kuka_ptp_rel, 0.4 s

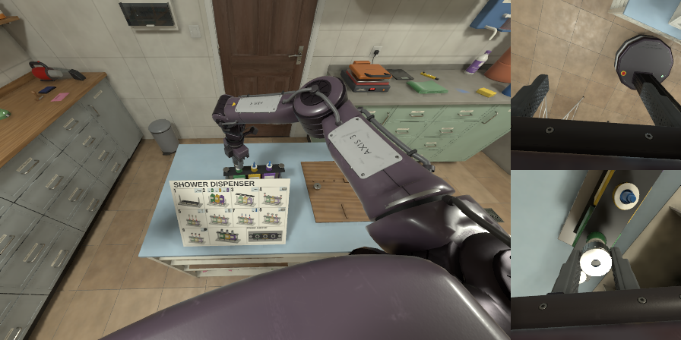R joints 95 5 -125 53 -64 24 -149, 611 -92 179, 0 0 -100, -93 -37 0, 34. L joints 17 137 -17 112 -76 43 103, 326 484 457, 0 0 -100, 0 -100 0, 110. Torso joints 908. Base. Head -17 52. Camera 128 -20 752, 59 -19 -79, -30 -95 0

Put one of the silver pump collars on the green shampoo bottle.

R: PTP_REL {A1 -1.18, A2 -0.48, A3 -0.44, A4 -1.06, A5 0.81, A6 -0.20, A7 -0.10}
R: GRIP(0.0)
